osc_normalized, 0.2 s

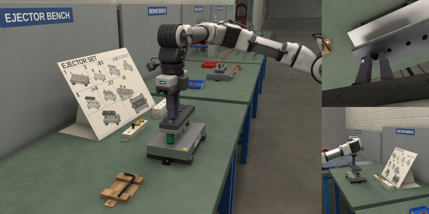R 587 444 138, -1 -1 -100, 7 -100 1, 17. Base. Camera 158 1130 435, 54 -78 -32, -83 -56 -2

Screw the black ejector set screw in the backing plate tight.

[0.001, -0.001, -0.001, 0.011, 0.014, 0.713, 0.70, 0.000, 0.000, 0.000]
